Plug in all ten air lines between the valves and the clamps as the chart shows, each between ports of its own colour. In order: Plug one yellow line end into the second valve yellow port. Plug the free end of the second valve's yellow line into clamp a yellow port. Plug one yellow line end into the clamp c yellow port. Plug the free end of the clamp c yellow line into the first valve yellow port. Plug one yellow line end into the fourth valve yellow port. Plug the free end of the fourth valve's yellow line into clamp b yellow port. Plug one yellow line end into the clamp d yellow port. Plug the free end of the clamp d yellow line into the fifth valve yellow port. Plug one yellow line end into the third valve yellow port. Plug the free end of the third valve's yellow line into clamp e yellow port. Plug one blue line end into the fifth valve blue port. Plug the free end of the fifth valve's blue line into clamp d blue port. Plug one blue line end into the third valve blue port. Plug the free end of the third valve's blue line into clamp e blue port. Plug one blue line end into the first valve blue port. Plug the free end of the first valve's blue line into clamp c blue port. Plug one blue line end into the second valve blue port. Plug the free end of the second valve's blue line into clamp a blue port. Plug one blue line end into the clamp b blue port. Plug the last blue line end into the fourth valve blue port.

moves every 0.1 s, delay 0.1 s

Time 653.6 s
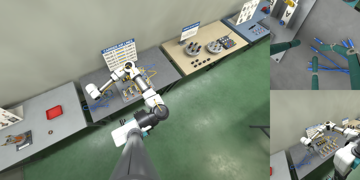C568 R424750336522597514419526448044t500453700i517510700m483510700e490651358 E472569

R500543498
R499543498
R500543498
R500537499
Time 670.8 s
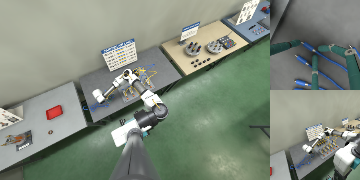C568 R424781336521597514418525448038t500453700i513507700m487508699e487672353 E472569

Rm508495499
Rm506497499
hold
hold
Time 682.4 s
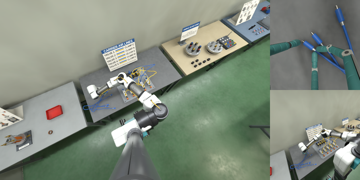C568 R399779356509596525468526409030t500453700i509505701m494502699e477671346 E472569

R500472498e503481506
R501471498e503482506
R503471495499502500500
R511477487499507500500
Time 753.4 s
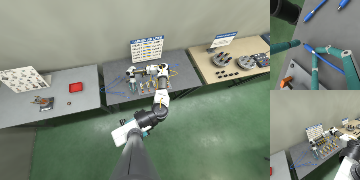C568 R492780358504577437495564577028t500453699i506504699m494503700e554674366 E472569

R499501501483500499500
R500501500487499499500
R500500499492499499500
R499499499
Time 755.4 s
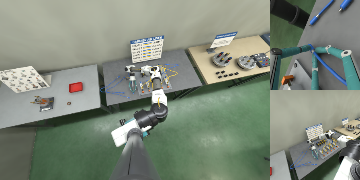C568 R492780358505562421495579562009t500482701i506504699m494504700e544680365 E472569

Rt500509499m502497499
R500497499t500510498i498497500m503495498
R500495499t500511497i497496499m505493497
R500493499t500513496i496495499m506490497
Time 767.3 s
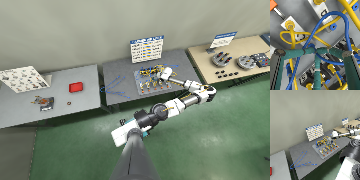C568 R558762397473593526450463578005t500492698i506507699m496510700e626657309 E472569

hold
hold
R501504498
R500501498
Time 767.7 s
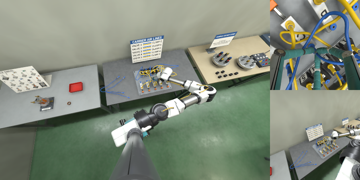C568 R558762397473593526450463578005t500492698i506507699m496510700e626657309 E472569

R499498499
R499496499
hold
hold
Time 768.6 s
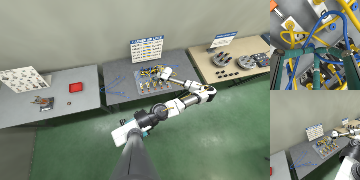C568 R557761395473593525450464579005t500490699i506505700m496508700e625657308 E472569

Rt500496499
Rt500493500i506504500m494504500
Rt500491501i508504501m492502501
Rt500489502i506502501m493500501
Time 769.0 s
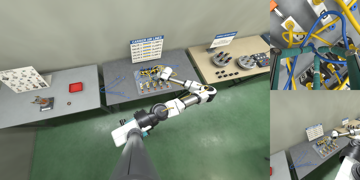C568 R557761396473593525450464579019t500484698i512509699m489512699e625657308 E472569

Rt500489502m495498501
Rt500490501
Rt500491501i501500500
Rt500491501
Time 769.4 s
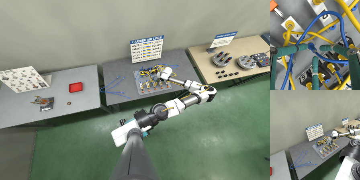C568 R557761395473593525450464579032t500472700i516510699m483510700e625657308 E472569

Rt500491500
Rt500492500
Rt500492500
Rt500491500
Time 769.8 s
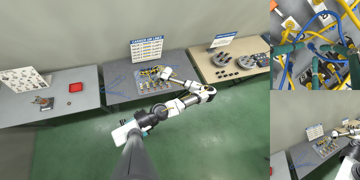C568 R557761395473593525450464579037t500464700i517510699m483510700e625657308 E472569

Rt500491500
R499493498t500492500
R499482498
R499470498
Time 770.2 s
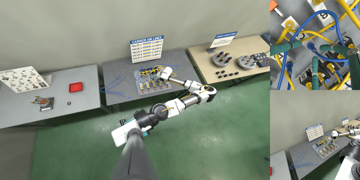C568 R557760395473593525449464578043t500456700i517510699m483510700e625657307 E472569

R500462497
R499455497e505502485
R499449498e504505486
R499443499
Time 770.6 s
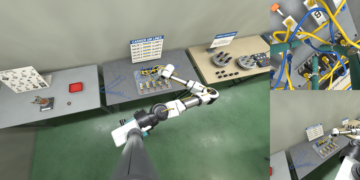C568 R557745395473593526450464579045t500453700i517510699m483510700e627657302 E472569

R500439499
R499439498
R499440498
R499447499e500501501
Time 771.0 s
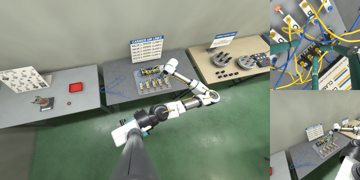C568 R557725395473593526450463579045t500453700i517510699m483510700e628658300 E472569

R499456499e499504503
R499470499e499504503
R499483499e500501501
hold
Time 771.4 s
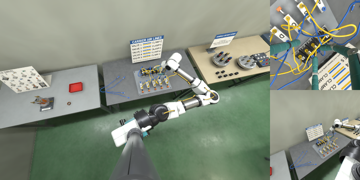C568 R557713395473593526450463579045t500453700i517510699m483510700e627658301 E472569

hold
hold
hold
hold
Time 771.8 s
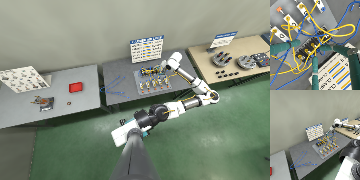C568 R557712395473593526450464579045t500453700i517510699m483510700e627658301 E472569

hold
R493498501499497499500
R486497504498494498500
R476495509497489496500
R469494513496485494500
R462493515496482492500
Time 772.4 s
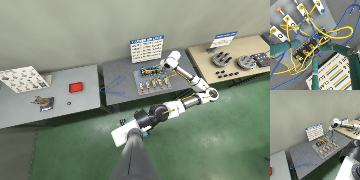C568 R552712397474594521443467575045t500453700i517510699m483510700e624655311 E472569

R458493516495480491500
R457493516496479491500
R456492515496479491500
R456494514498479491500
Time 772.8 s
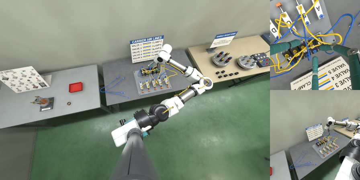C568 R539710402480597510423478560045t500453700i517510699m483510700e613649330 E472569

R455496512498479492500
R455501511499478492500e461485540
R454504509499478493500e462489536
R453508508500478494500e461490533
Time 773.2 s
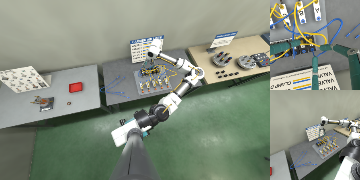C568 R524710406488599503409488539045t500453700i517510699m483510700e600644345 E472569

R453512505500478496500
R452516504500477497500
R452517503500477497500
R451518502501477498500
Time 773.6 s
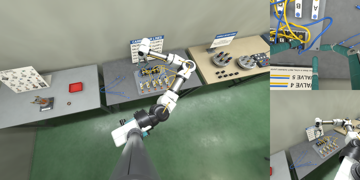C568 R509714409493600500401493513045t500453700i517510699m483510700e586643355 E472569

R451519502501477498500
R451519501501477498500
R451519501501477498500e456503519
R452521501501477498500
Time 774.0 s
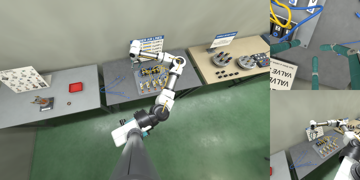C568 R494720410496600499401496488045t500453700i517510699m483510700e575644361 E472569

R452523501502477498500
R454529499502477498500
R456535497502477498500
R460542494502478498500
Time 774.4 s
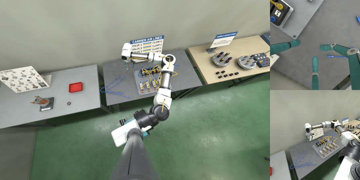C568 R476730410500600499409499458045t500453700i517510699m483510700e555648368 E472569

R464547493502480498500e463521506
R468551491502481499500e467522504
R471552491502482499500
R473553490502483499500
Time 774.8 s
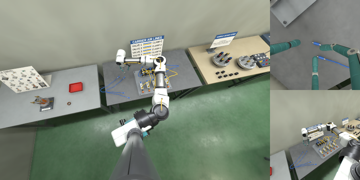C568 R464748408502600501422502437045t500453700i517510699m483510700e543655369 E472569

R477552491502485499500
R483548493501489500500
R489544495501493500500
R495539497
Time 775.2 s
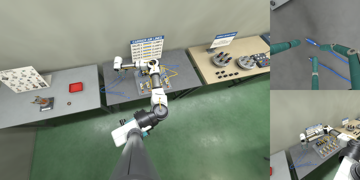C568 R457766406503600502434504425045t500453700i517510699m483510700e535665369 E472569

R498533498e491517497
R499521498
hold
R500501499
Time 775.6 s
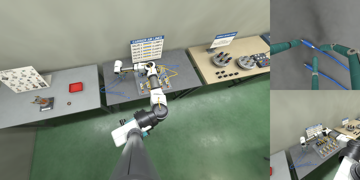C568 R456776406503600503435504424045t500453700i517510699m483510700e532669368 E472569

hold
hold
hold
R499502498
R499506498
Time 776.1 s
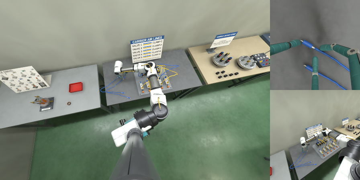C568 R456776406503600503435504424045t500453700i517510699m483510700e532669368 E472569

R499509497501501500500
R499509498
R500507498
R500505499
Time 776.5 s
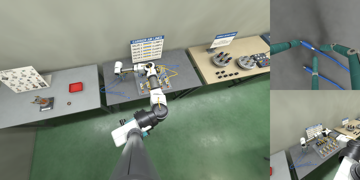C568 R456779406503600503434504425045t500453700i517510699m483510700e532671368 E472569

hold
R500501499
Rt500501499
Rt500502499
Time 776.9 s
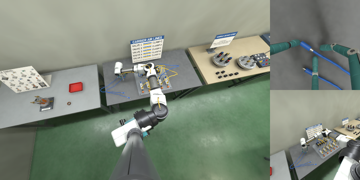C568 R456781406503600504434505425045t500452700i517510699m483510700e531672368 E472569

Rt500503500
hold
Rt500501501i495497502m505496501
hold
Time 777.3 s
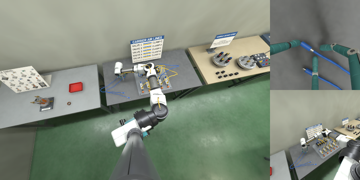C568 R456781406503600504434505425044t500454699i517510699m483510700e531672368 E472569

Rt500500501i494497500m506496500
Ri492495499m508496499
hold
Rt500501500
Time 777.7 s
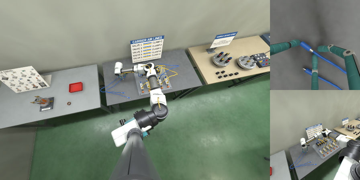C568 R456781406503600504434505425032t500452700i508505700m492505700e531672368 E472569

Rt500502499i498499499
Rt500503498
hold
hold
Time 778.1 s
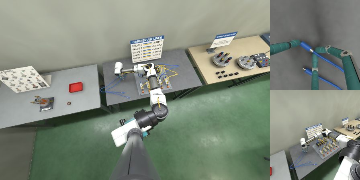C568 R456781406503600504434505425027t500454699i506503700m494504700e531672368 E472569

Rt500500501
Rt500499502
hold
Rt500499502
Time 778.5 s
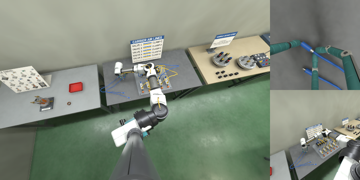C568 R456781406503600504434505425027t500453699i506503699m494504700e531672368 E472569

Rt500499501
R500499498502500498500
R499498498504500496500t500501498
R498497497507500493500t500499498
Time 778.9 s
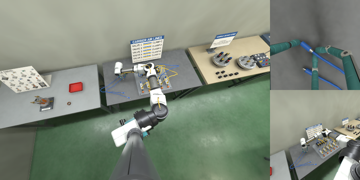C568 R456781406504600505434506425028t500452701i506503699m494504700e530672368 E472569

R497497497510500491500t500499498
R497497496513500488500t500500499
R497498495516500487500t500501501
R497499495517500485500
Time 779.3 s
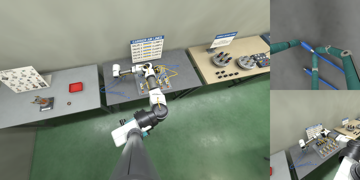C568 R457780406515597517436523427028t500452699i506503699m494504700e524671367 E472569

R496500495518500485500t500501501e462503493
R495500494518500484500
R495500494518500484500
R496501494518500484500
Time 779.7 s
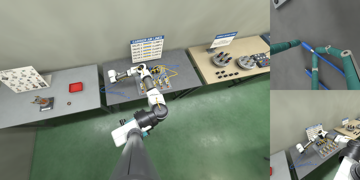C568 R457780406530589534441545433028t500453700i506503699m494504700e514672365 E472569

R497502494518500485500
R497502495517500486500
R497501496515500487500
R497501496512500490500
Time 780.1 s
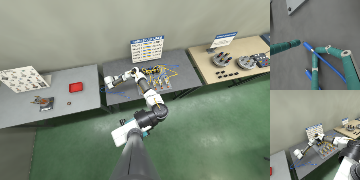C568 R457780406545574551451568445028t500453700i506503699m494504700e502677360 E472569

R498501497509500492500
R499500498
hold
hold
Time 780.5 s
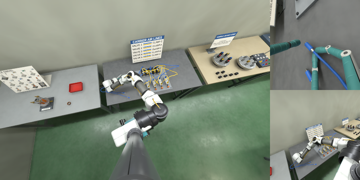C568 R457780406552562559459579454028t500453700i506503699m494504700e494682354 E472569

hold
Rt500510500
Rt500506501
Rt500506502
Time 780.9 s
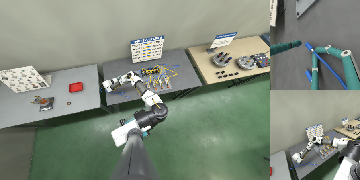C568 R457780406552562559459579454024t500459700i506503699m494504700e494682354 E472569

Rt500506501
Rt500508501
Rt500509500
Rt500509500
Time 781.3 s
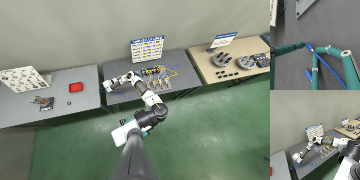C568 R457780406552562559459579454017t500468702i506503699m494504700e494682354 E472569

Rt500509499
Rt500509499
Rt500509499
Rt500508500
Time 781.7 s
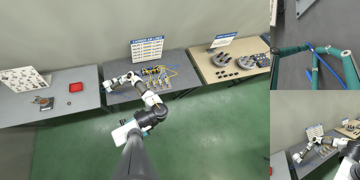C568 R457780406552562559459579454010t500480701i506504699m494504700e494682354 E472569

Rt500508499m501499499
Rt500508499i499499500m501498499
Rt500510498i499497500m502497498
R500497498t500510497i498496499m502496498
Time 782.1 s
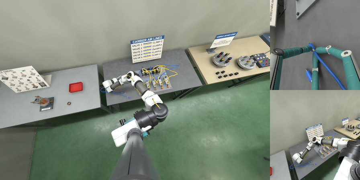C568 R457780406552562559459579454006t500488700i507505700m494504700e494682354 E472569

R500495498t500511497i497494498m503496498
R500493499t500511497i496493497m504495499
R500492499
R500493499
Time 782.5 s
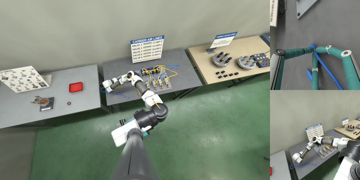C568 R457778406552562559459579454004t500490700i507505700m494504700e495681355 E472569

hold
hold
hold
Rt500504498i495497498m504497498
R499498498t500509497i489493496m510494496
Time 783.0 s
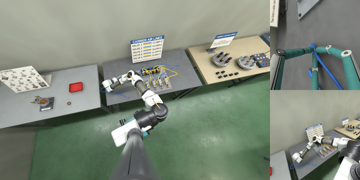C568 R457777406552562559459579454004t500490700i507505700m494504700e495680355 E472569

R499493498t500514495i484490493m516490493
R499486499t500515494i483489491m517490492
R499481499i483489492
R500481499e502487505
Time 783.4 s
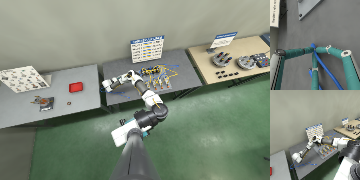C568 R457775406552562559459579454003t500491700i506505700m495504699e496678356 E472569

R500486499t500514495
hold
hold
hold
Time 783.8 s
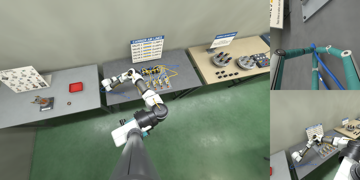C568 R457771406552562559459579454003t500491700i506505700m495504699e496676357 E472569

R500488500499500501500
R501477503497501502500
R502460507495501504500
R504449509493502506500
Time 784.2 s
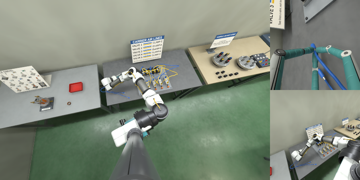C568 R457765407551565557457576452003t500491700i506505700m495504699e499671360 E472569

R504438512492502508500e529456519
R504433513491502508500t500515494i482489491m517489492e530454516
R505431514491502508500
R507430515490503509500
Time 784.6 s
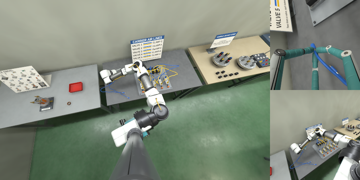C568 R458747411546573550450568446003t500491699i506505700m495504699e507659365 E472569

R514434520489503510500t500514495i483489492m516490493e539460508
R522439525488503512500t500515494i482488491m517489492
R533450532488503513500t500517494i480487490m519488491
R542460538487504513500t500515494i482488491m517489492
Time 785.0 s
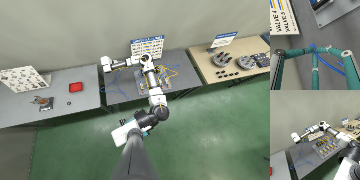C568 R463725418537584538441554440003t500491699i506505700m495504699e521643368 E472569

R550474542487504513500t500514495i483489492m516490493
R554484543487504513500e550498500
R557492540488503514500e548501499
R560496536489503514500e546502497
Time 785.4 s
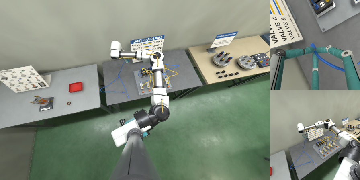C568 R479717431525594523431533436003t500491699i506505700m495504699e539640369 E472569

R563500530489503514500
R566502524489503514500
R568504517489503514500
R569506511489503514500
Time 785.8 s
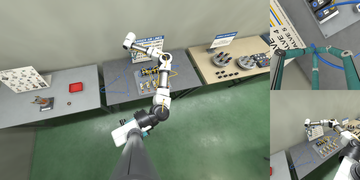C568 R502719442507600507424510435003t500491699i506505700m495504699e559644367 E472569

R570504503489503514500e540508489
R569503497489503514500
R563504490490503513500
R554510485491503511500
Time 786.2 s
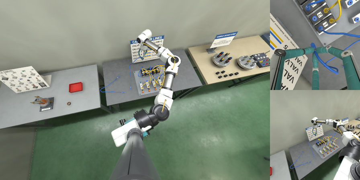C568 R524722441490599494422488438003t500491699i506505700m495504699e573646362 E472569

R537522486494502508500
R520531491
R506537495498500502500
R501538497499500500500
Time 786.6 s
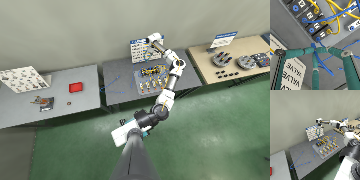C568 R533729438482598489422479440003t500491699i506505700m495504699e578650359 E472569

R499536495e494514503
R501533493e497511502
R502526489
R503520487
